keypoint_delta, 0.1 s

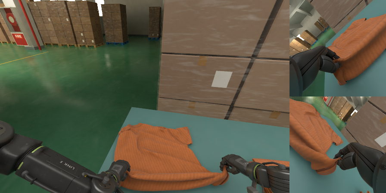R 339 548 286, -10 98 16, -30 -18 94, 0, tips 7 44 100, 19 44 105, 0 50 107, -10 40 103, -23 42 92. L -79 547 264, 8 98 17, -20 18 -96, 0, tips 14 -43 101, 20 -52 107, 3 -49 105, -11 -43 102, -23 -44 92. Base. Head -3 32. Camera 630, 0 53 85, 100 0 0

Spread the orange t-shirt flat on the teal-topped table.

R494540482515501485515504485t511524484i497482491m504486493l500500500 L507539484488502484488505484t503476484i497526489m501509496l500500500
